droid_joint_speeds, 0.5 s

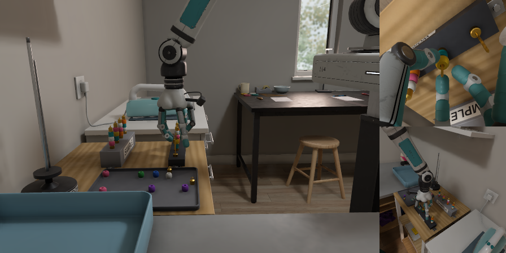R joints 21 44 103 0 33 -12, 553 -191 69, 0 0 -100, 99 -15 0, 24, tips 0 -19 146, 103 -34 138, 11 16 147, -12 16 147, -94 -31 142. Torso joints 748. Base. Camera 632 669 313, -14 -96 -24, -99 15 -2

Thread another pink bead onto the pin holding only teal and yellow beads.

[-0.30, -0.04, -0.25, 0.02, 0.29, -0.25, 0.85, 0.000, 0.000, 0.000, 0.012, -0.004, -0.010, 0.000, 0.000, 0.000, 0.003, 0.000, 0.000, -0.021, -0.007, -0.018, 0.000, 0.000, 0.000, 0.000]
